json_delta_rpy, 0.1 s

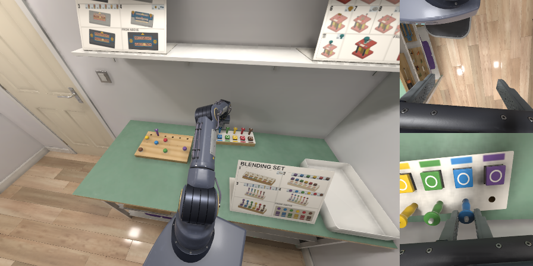R 150 -831 896, 4 -13 -99, 95 31 0, 26. L 278 208 1109, 0 0 -100, 0 100 0, 110. Base. Head -67 46. Camera 2 -76 1606, 27 -64 -72, -92 -39 0

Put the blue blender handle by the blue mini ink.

{"right": {"grip": 0.39}}
